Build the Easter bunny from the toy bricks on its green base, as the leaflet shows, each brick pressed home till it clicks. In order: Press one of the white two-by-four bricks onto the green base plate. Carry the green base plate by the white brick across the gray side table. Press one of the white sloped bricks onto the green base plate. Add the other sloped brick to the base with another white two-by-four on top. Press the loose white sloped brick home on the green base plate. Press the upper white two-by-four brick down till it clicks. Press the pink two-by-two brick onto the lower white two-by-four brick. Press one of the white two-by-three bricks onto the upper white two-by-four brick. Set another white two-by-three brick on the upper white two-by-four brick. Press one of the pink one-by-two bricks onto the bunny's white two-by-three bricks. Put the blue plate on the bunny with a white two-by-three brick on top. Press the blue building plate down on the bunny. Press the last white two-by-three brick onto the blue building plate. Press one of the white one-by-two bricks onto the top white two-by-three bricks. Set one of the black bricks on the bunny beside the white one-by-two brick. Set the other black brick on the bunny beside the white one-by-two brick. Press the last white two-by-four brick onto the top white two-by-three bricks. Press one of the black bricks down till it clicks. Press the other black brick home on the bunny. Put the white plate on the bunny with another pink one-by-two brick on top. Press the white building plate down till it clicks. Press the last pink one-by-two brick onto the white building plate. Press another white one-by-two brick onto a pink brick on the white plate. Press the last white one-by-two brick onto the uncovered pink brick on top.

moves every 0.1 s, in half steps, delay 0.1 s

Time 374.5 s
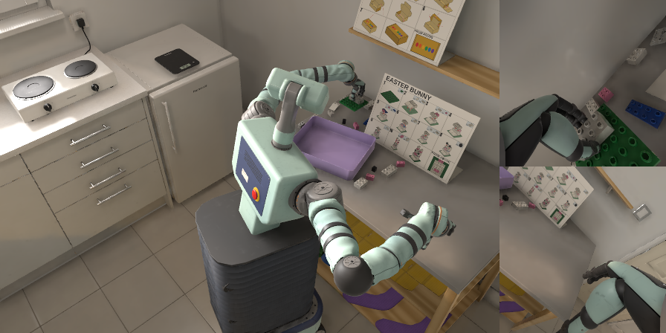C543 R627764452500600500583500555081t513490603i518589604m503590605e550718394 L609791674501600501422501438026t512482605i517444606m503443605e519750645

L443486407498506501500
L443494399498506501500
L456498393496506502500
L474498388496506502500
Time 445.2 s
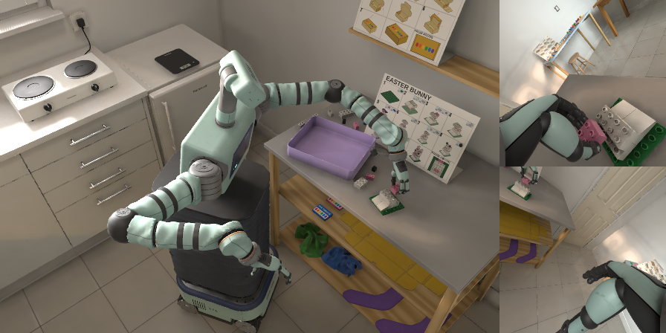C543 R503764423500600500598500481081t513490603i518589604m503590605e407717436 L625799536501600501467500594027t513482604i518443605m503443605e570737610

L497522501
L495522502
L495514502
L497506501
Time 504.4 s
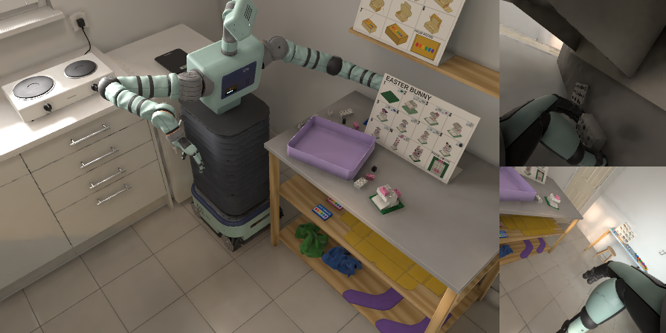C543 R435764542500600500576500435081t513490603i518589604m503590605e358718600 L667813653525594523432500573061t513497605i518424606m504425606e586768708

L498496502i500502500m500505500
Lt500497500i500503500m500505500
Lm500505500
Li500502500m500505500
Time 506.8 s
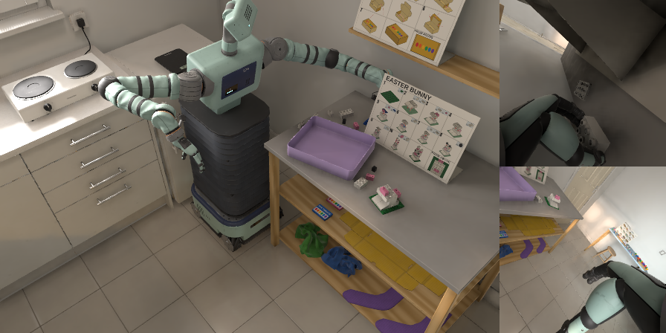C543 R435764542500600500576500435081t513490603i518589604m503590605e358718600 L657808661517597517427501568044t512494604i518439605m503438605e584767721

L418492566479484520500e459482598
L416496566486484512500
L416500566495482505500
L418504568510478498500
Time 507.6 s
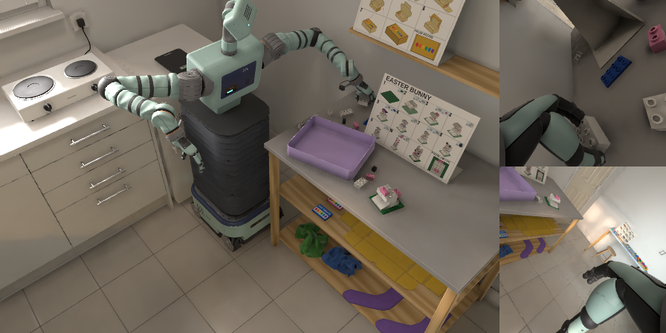C543 R435764542500600500576500435081t513490603i518589604m503590605e358718600 L623809690512597522410501544044t512494604i517439606m503438605e567758758

L468518529515488495500
L482516515508494499500
L493512507
L498504502
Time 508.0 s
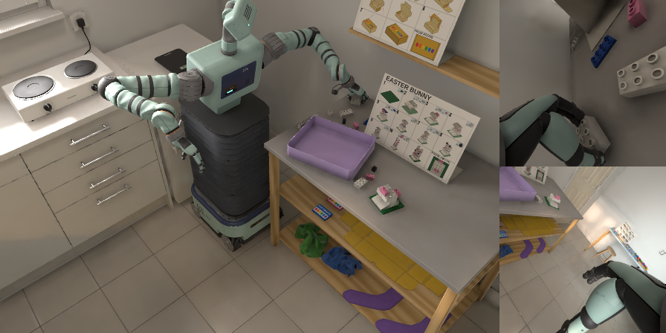C543 R435764542500600500576500435081t513490603i518589604m503590605e358718600 L617813696513594532407500537044t512494604i517439606m503438605e564758760

hold
hold
Lt501491500i500506499m500502500
L498498502500498500500t500497500i500502500m500501500
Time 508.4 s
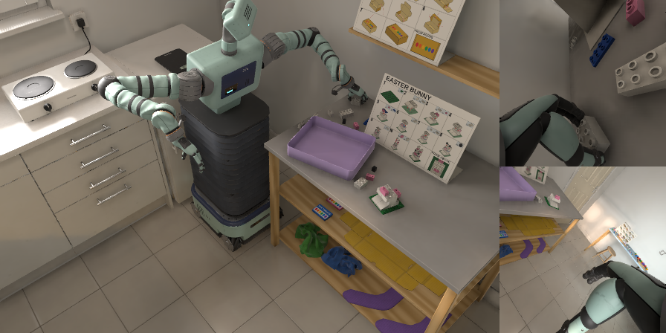C543 R435764542500600500576500435081t513490603i518589604m503590605e358718600 L617813696513594532407500537044t512494604i517439606m503438605e564758760

Lt500501500i500499500m500499500
L498496500500500500500t500501500i500499500m500499500
L500490500500502500500t500502500i500498500m500498500
L500482500t500502500i500498500m500497500
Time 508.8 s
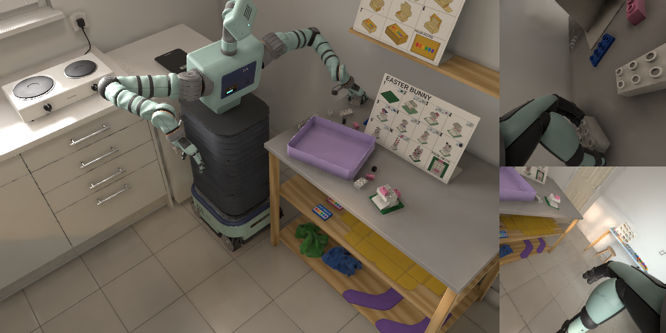C543 R435764542500600500576500435081t513490603i518589604m503590605e358718600 L617813696513594532407500537047t512496604i518437606m503437605e564758760

L498474502t500505500i500493500m500493500
L498466502t500503500i500489499m500491500
L498470500t501500500i500491499
L498480500t501496500
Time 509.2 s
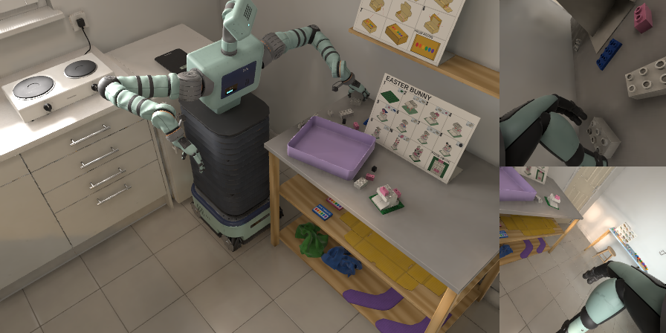C543 R435764542500600500576500435081t513490603i518589604m503590605e358718600 L617807696513594532407500538059t512500604i518429605m503429605e564755761

L498488502t501496500i500499500
L500494502t500497500
hold
hold
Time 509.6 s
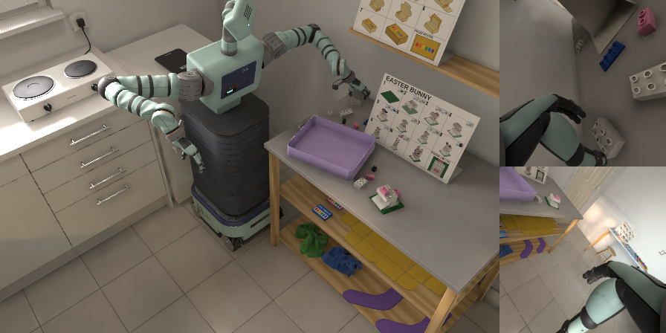C543 R435764542500600500576500435081t513490603i518589604m503590605e358718600 L617806696513594532407500537057t513496604i518426605m503427605e564754761

L509496490494504501500t500496500i500503500m500503500
L523494478488508504500t500494500i500505500m500505500
L541494463483514509500t500494500i500505500m500505500
L558492446476520512500t500495500i500505500m500505500
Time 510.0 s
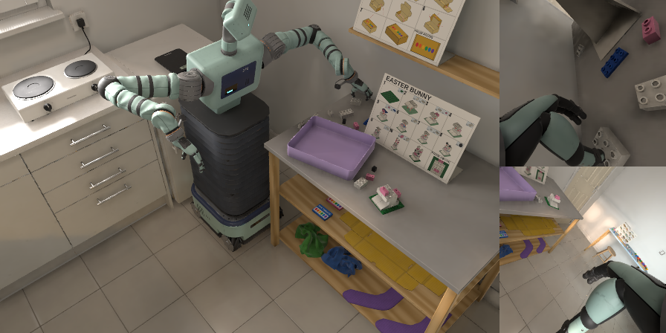C543 R435764542500600500576500435081t513490603i518589604m503590605e358718600 L621805692511596526409500541050t513492604i518430605m503430605e565755760

L567492436470522513500t500495500i500505500m500505500
L570492434469522511500t500496500i500505500m500505500
L570492434472520505500t500496500i500505500m500505500
L567494438477514498500t500496500i500505500m500505500
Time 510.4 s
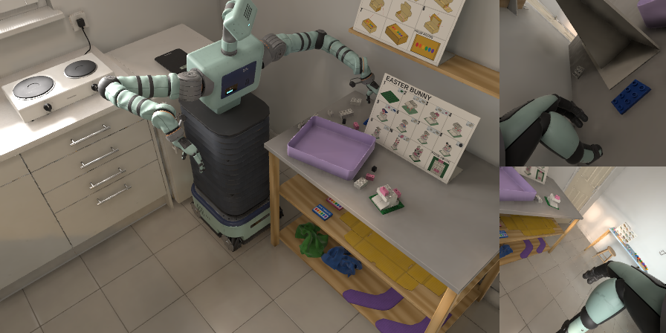C543 R436764542500600500576500435081t513490603i518589604m503590605e358718600 L635805677504600505417500556038t513486604i518436605m503436605e572757751

L562498443482510489500t500496500i500505500m500505500
L558500444485506482500t500496500i500505500m500505500
L558500444487504480500t500496500i500505500m500505500
L558502446487504480500t500496500i500505500m500505500
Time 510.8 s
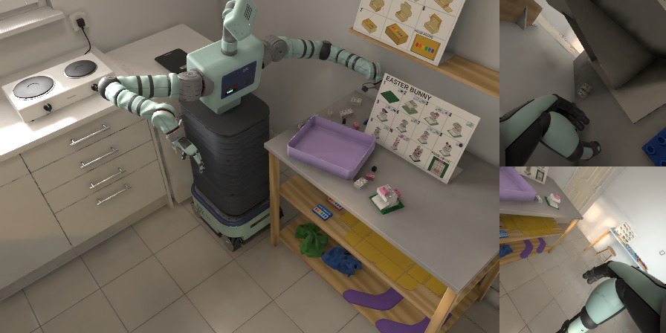C543 R435764542500600500576500435081t513490603i518589604m503590605e358718600 L649805663511599492421514560028t513482604i518442605m503442605e578766739

L558502446487504480500t500496500i500505500m500505500
L558502446487504482500t500496500i500505500m500505500
L558502446487504482500t500496500i500505500m500505500
L558502446487504480500t500496500i500505500m500505500
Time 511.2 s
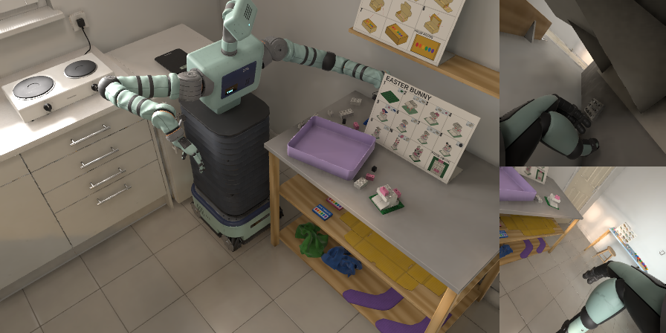C543 R435764542500600500576500435081t513490603i518589604m503590605e358718600 L663806650523595481426530561017t513477604i518448605m503449605e581772724

L554502449487504482500t500496500i500505500m500505500
L549502453487502484500t500496500i500505500m500505500
L537500466492502487500t500496500i500506500m500505500
L523498478494502491500t500496500i500505500m500504500
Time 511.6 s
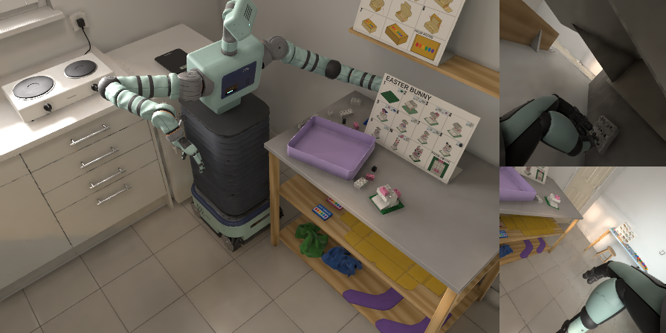C543 R435764542500600500576500435081t513490603i518589604m503590605e358718600 L675807638533590471432544559006t513473604i518454606m503455605e584773707

L509498490t500495500m500503500
Lt499495500
Lt499495500
Lt500495500
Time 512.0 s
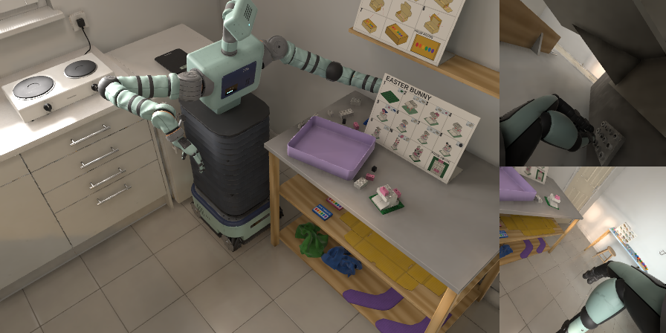C543 R435764542500600500576500435081t513490603i518589604m503590605e358718600 L677807636535588469434547559000t513468605i518458606m503458605e584772701

L498498500t500497499i500503499m500501499
L498502500t501494498i500505498m500502499
L498506500t500497499i500503499m500501500
L498514502t501496499i499503499m500501500
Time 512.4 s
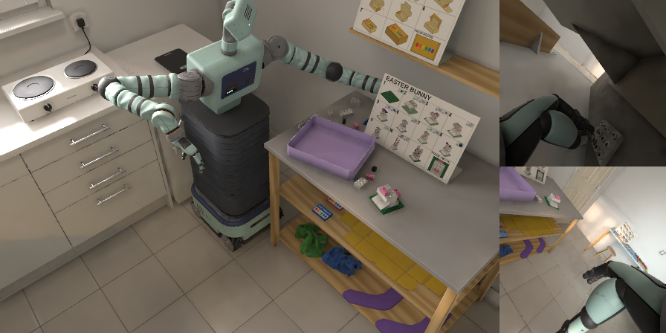C543 R435764542500600500576500435081t513490603i518589604m503590605e358718600 L677808636535588469434547559000t512466604i518458605m503459605e584772700

L498520502i499503499
L498516502m500501499
L498508500t501497499i500503499
L498502500
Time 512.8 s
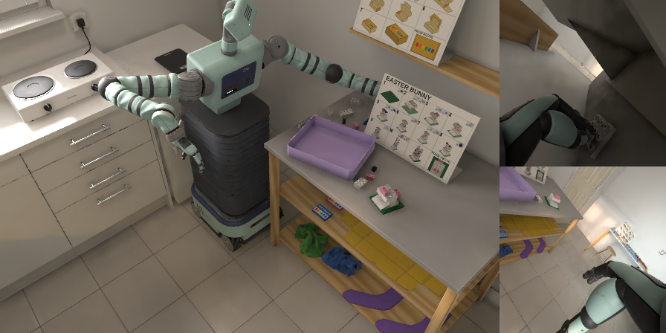C543 R435764542500600500576500435081t513490603i518589604m503590605e358718600 L677812636535588469434547559000t512466605i518458605m503459605e584773698

Lt501495498i500504498
Lt501491497i499507498m500502499
Lt501490496i499507497m501503498
L496498503
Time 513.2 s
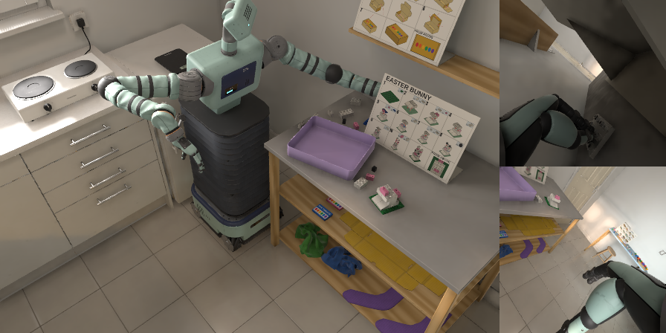C543 R435764542500600500576500435081t513490603i518589604m503590605e358718600 L677812636535588469434547559000t512465604i518459605m503459605e584773697

L490498512500498500500
L479498522m500503499
L467498532500498500500
L460498539500496500500
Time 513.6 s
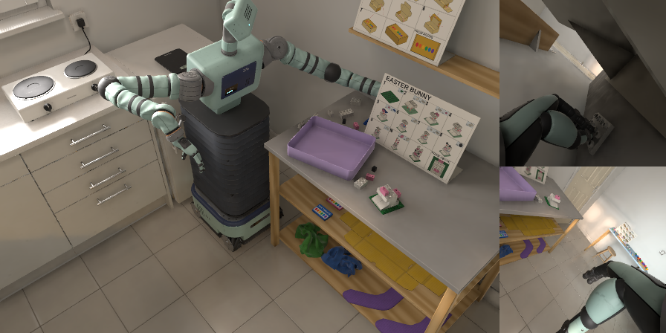C543 R435764542500600500576500435081t513490603i518589604m503590605e358718600 L675812639536588470433547558000t512464604i518458605m504459605e583775703

L456498542498496500500
L456498540498496500500
L456498542500496500500
L456498542500496500500t502491497
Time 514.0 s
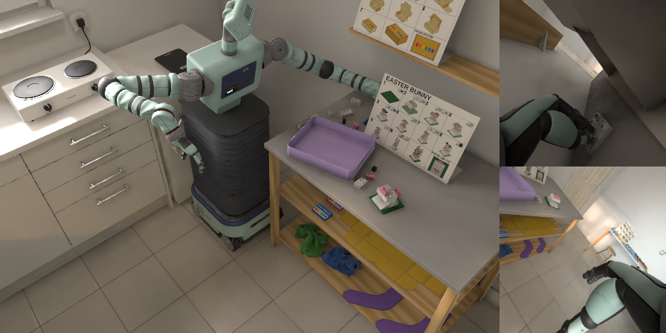C543 R435764542500600500576500435081t513490603i518589604m503590605e358718600 L666812648537588471431547555000t512464604i518459605m504459605e578780719

L458496541500496500500
L458498541500494502500
L458498541501492504500e461526535
L458498541503492504500
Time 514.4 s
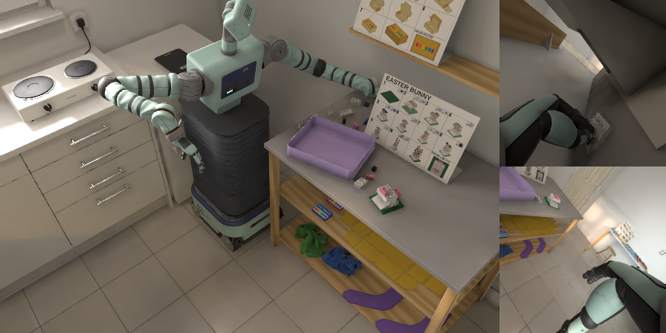C543 R435764542500600500576500435081t513490603i518589604m503590605e358718600 L657812658537589473429546552000t512464604i518458605m504459605e571785731

L458498541503490504500
L460498541503488504500
L458498541503488506500
L458498539503488506500
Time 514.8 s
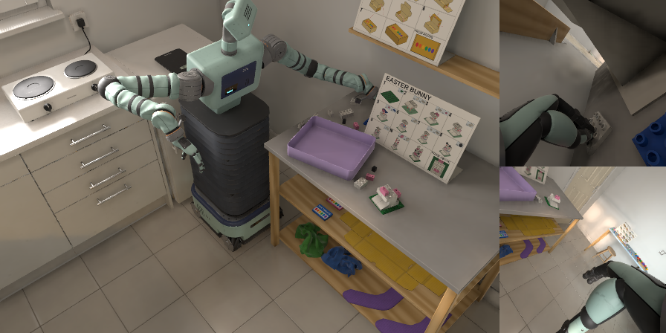C543 R435764542500600500576500435081t513490603i518589604m503590605e358718600 L648812667537590477423543547000t512464604i518458605m504459605e562790738

L455498536503488506500
L453498534503486504500
L452498530503486504500
L452498528503486504500
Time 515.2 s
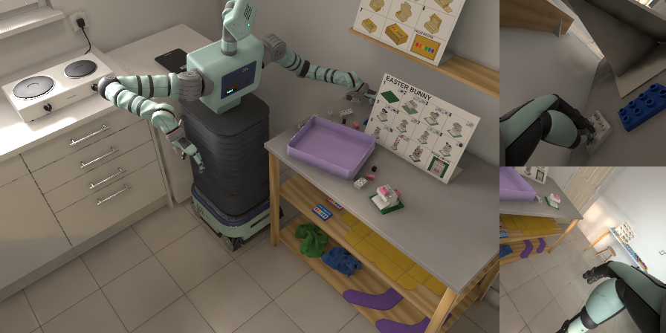C543 R435764542500600500576500435081t513490603i518589604m503590605e358718600 L638812675536592483418540540000t512464604i518458605m504459605e553794744

L457496523501488504500
L467492520500490502500
L482480511500494502500t501498499i499503499m500501500
L493468505
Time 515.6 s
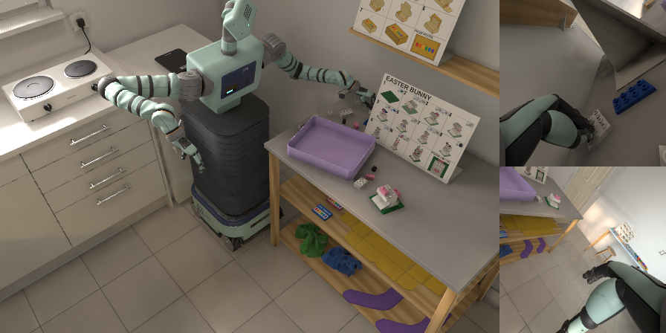C543 R435764542500600500576500435081t513490603i518589604m503590605e358718600 L630811680535593486414538533000t512464604i518458605m504459605e545797746

L498466502t501499499i500503499
L500472500i500503499m500501499
L498482500
hold
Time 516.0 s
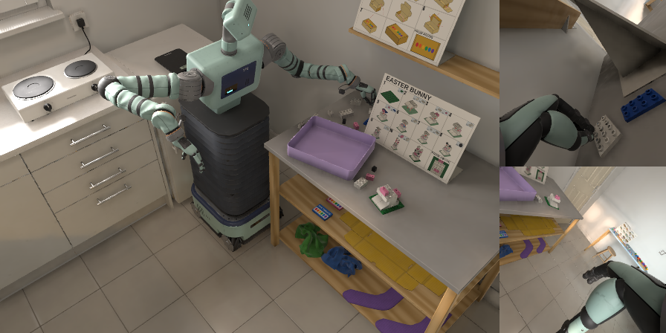C543 R435764542500600500576500435081t513490603i518589604m503590605e358718600 L630805680535593487413538533000t512466604i518458605m504460605e547796747

hold
L500498502
Li500502499m500499500
L495496507503500508500t500507502i501492502m500490503
L490492512507500515500t500524502i502475503m499473503
L479488522511500529500t500535501i501464501m500466501
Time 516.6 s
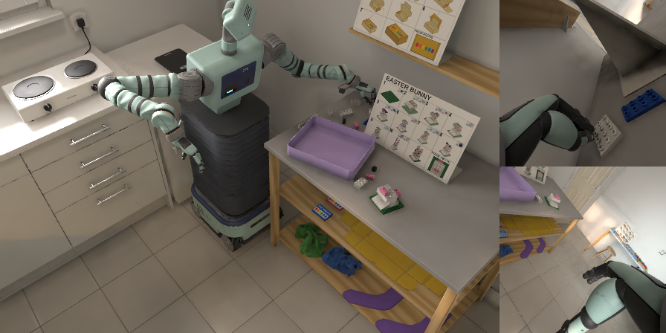C543 R435764542500600500576500435081t513490603i518589604m503590605e358718600 L629805681533594488413535533000t512467604i519457606m504457605e548795747

L469484533513500540500i499474499m500475499
L458480543512500539500i498484497m500484498
L451482548511500531500i498493498
L456492544507500519500m500496499
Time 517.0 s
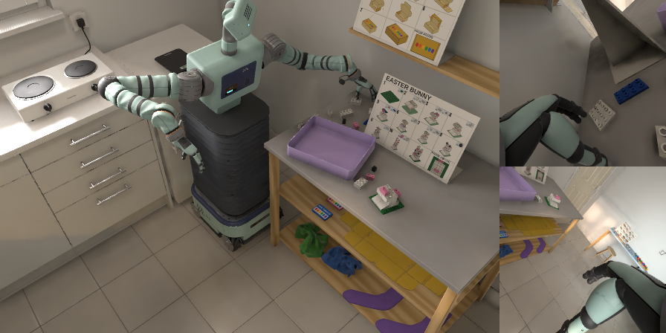C543 R436764542500600500576500435081t513490603i518589604m503590605e358718600 L622802688509600497407510535064t512499605i519423607m503424606e553786753

L467504534
L481512519
L491512508500500502500
hold
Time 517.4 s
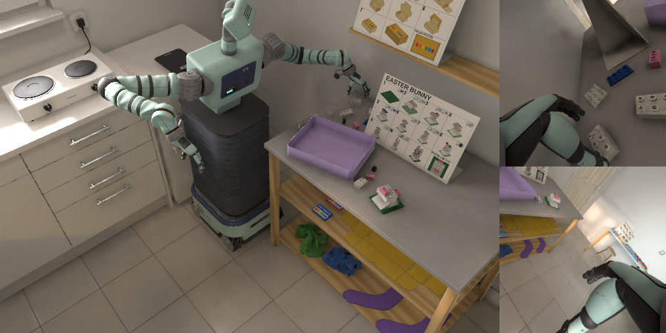C543 R435764542500600500576500435081t513490603i518589604m503590605e358718600 L615803696501600500407501536070t512502605i518420606m503420605e549783759

L500500502
hold
hold
L498504500
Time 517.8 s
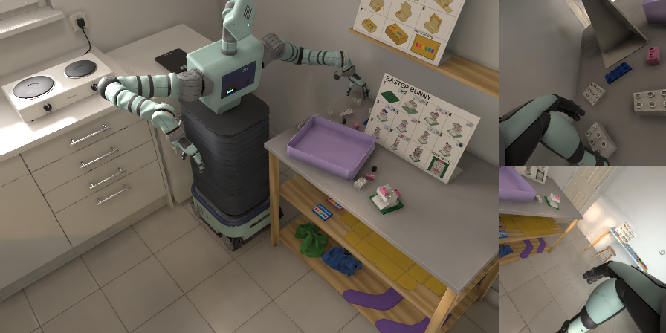C543 R435764542500600500576500435081t513490603i518589604m503590605e358718600 L615804696500600500407500536070t512502605i518420606m503420605e548783759

L498512500
L498522500
L500528502500502500500
L500524502
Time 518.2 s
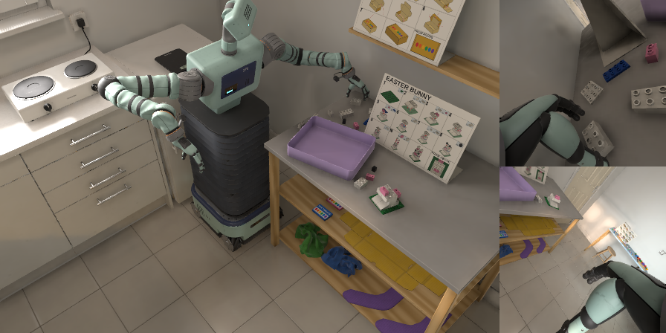C543 R435764542500600500576500435081t513490603i518589604m503590605e358718600 L615808696500600500407500536070t512502605i518420606m503420605e547785758

L498516502
L498506500
hold
hold
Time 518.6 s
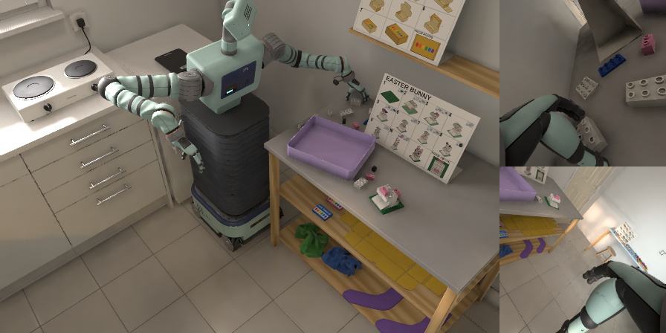C543 R435764542500600500576500435081t513490603i518589604m503590605e358718600 L615812696500600500407500536070t512502605i518420606m503420605e545787758

Li500501500m500503500
L498498502500498500500t501497500i500504500m500505500
hold
Li500504500m500505500
Lt500498500i500504500m500505500
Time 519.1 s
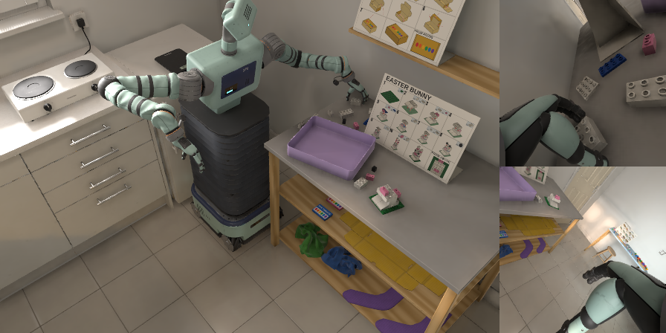C543 R435764542500600500576500435081t513490603i518589604m503590605e358718600 L615812696500600500407500536064t513499605i517423606m503424605e545787758

Lt500498500m500505500
Li500504500m500505500
L500496500500502500500t500498500i500504500m500505500
Li500504500m500505500
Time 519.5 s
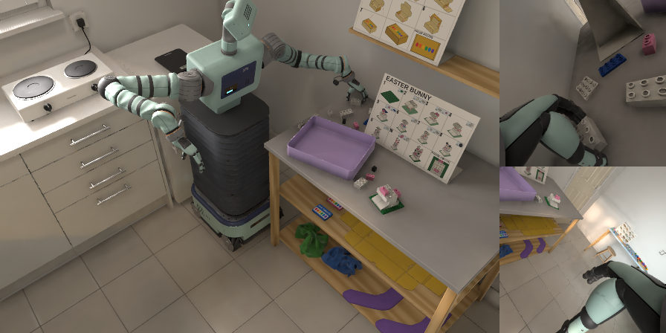C543 R435764542500600500576500435081t513490603i518589604m503590605e358718600 L615812696500600500407500536057t513497605i517427606m503430605e545787758

Lt500498500i500504500m500505500
L498498502i500504500m500505500
Lt500498500i500505500m500505500
Li500505500m500505500
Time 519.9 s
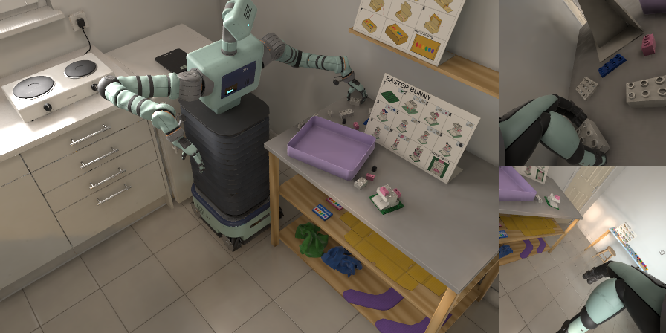C543 R435764542500600500576500435081t513490603i518589604m503590605e358718600 L615812696500600500407500536049t513495605i517432606m503436605e546787758

Lt500503500i500505500m500501500
Li500506500
Li500506500
Lt500502500i500504500
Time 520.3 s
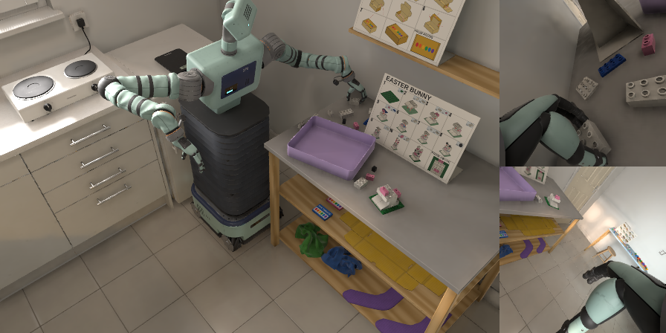C543 R435764542500600500576500435081t513490603i518589604m503590605e358718600 L615812696500600500407500536047t513497605i517438606m503438606e546787758

Lt500497500i500502499m500502499
Lt500491500i500503499m500504499
Lt500487500i500505498m500504499
Lt501490500i500506498
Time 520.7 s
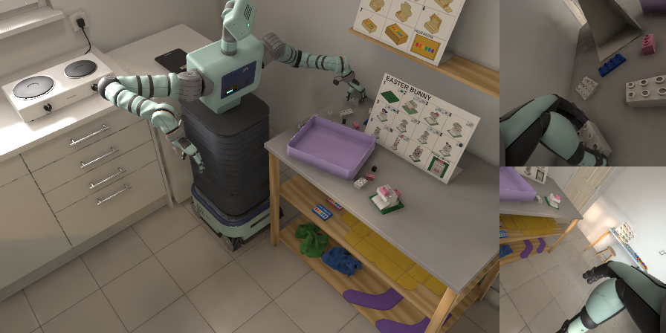C543 R435764542500600500576500435081t513490603i518589604m503590605e358718600 L615812696500600500407500536045t513497605i517440605m503440605e546787758

Lt501490500i500508498m500504499
hold
L498490500
L498480498i500507499
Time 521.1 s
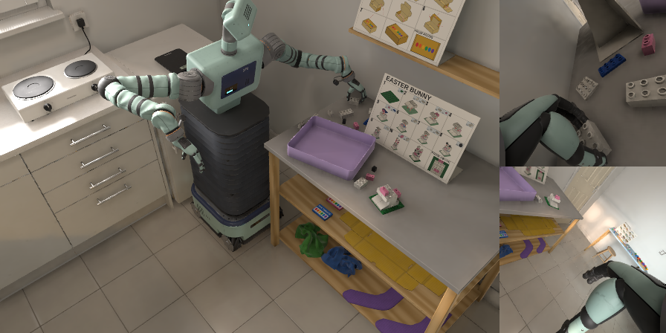C543 R435764542500600500576500435081t513490603i518589604m503590605e358718600 L615812696500600500407500536044t513496605i518441605m503440605e546787758

L502470486500504500500
L508462464500508500500
L516466435500514500500e557490466
L523476407500522500500e570496446
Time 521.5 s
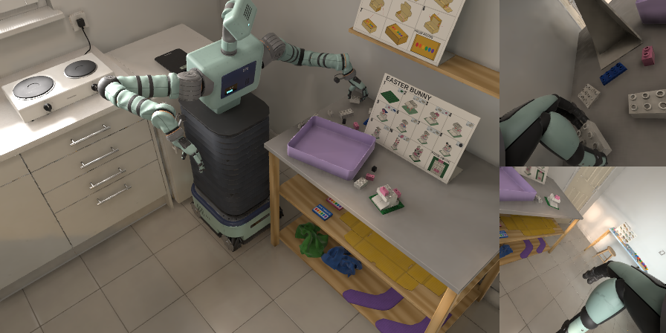C543 R435764542500600500576500435081t513490603i518589604m503590605e358718600 L616806692500600501408500539044t513497605i518441605m503441605e551784757

L529484392498526500500e574496431
L528488386498528500500e570496422
L525492393500526498500e558498422
L521498407500522498500e543504426
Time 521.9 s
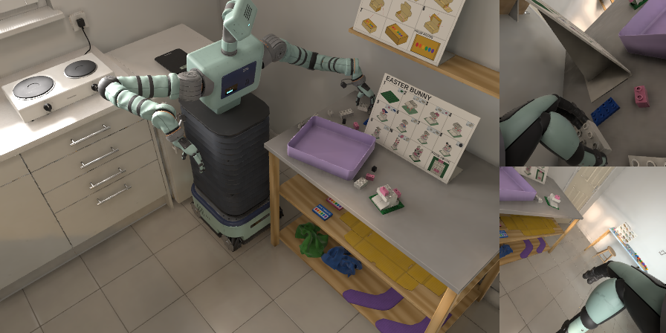C543 R436764542500600500576500435081t513490603i518589604m503590605e358718600 L621803669499600501417499556044t513497605i518441605m503441605e566783742

L513502433498516498500
L506508465498510498500
L502508488
hold
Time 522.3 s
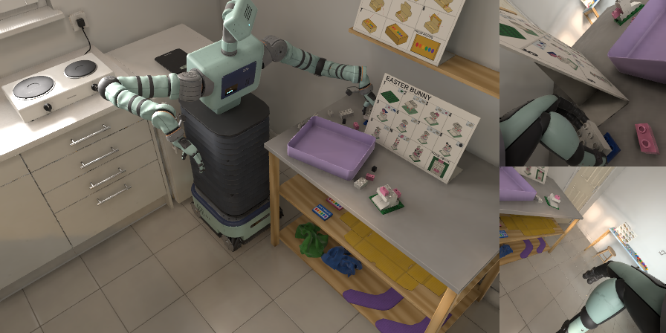C543 R435764542500600500576500435081t513490603i518589604m503590605e358718600 L625804653500600501424499566044t513497605i518441605m503441605e573783729

L498498500498500500500
hold
hold
L500504502
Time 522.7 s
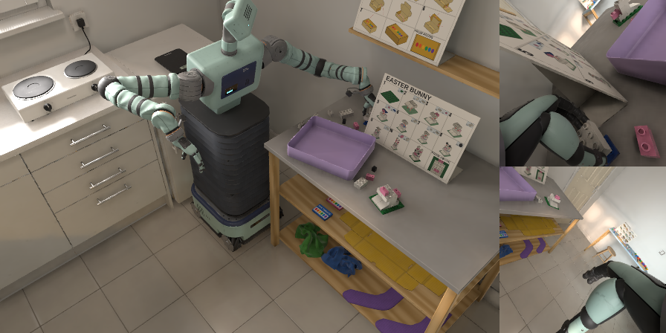C543 R435764542500600500576500435081t513490603i518589604m503590605e358718600 L625805653500600501425500566044t513497605i518441605m503441605e572784729

L500510502
L500514502
L500516502
L500514502
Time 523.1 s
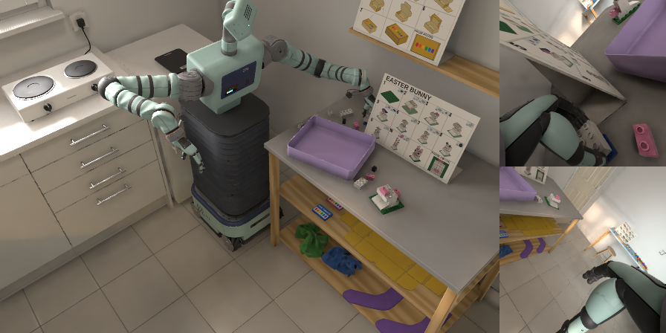C543 R435764542500600500576500435081t513490603i518589604m503590605e358718600 L625807653500600500425500566044t513497605i518441605m503441605e572785729

L500508500
L500502500500502500500
hold
hold
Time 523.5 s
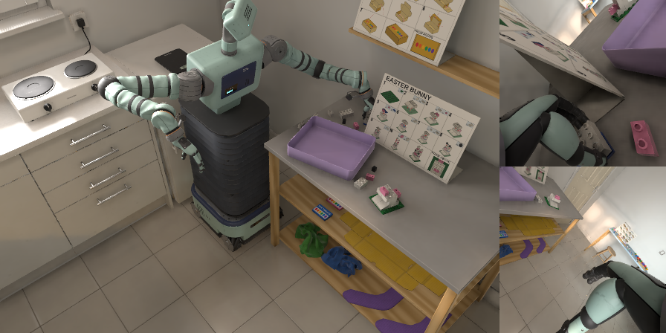C543 R435764542500600500576500435081t513490603i518589604m503590605e358718600 L625810653500600501425500566044t513497605i518441605m503441605e571786729

L498504502t501486500i499508498m500504499
L498506502t501477498i499514496m501507498
L498506502t502472497i499517495m501508498
Lt502471496i500518495m500510497
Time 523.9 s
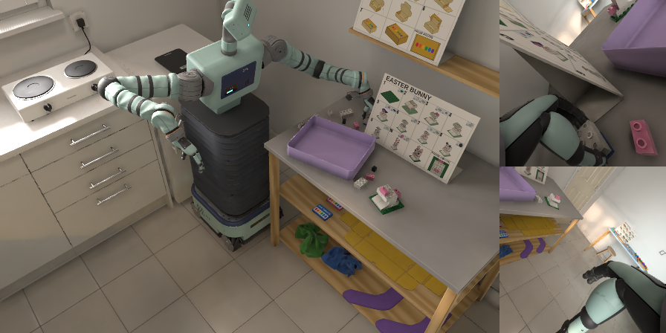C543 R435764542500600500576500435081t513490603i518589604m503590605e358718600 L625810653500600501425500566043t513496605i517441605m503441605e571786729

L500504502m500510497
hold
hold
L498498502
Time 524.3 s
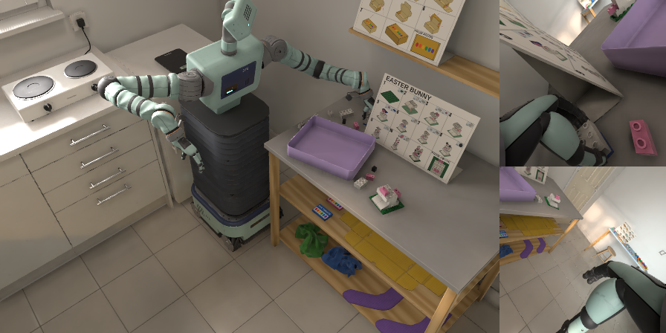C543 R435764542500600500576500435081t513490603i518589604m503590605e358718600 L625810653500600501425500566042t513496605i518442605m504442605e571786729

L497492505500498500500
L490480514500496498500
L479464522498492498500
L464454526498486500500
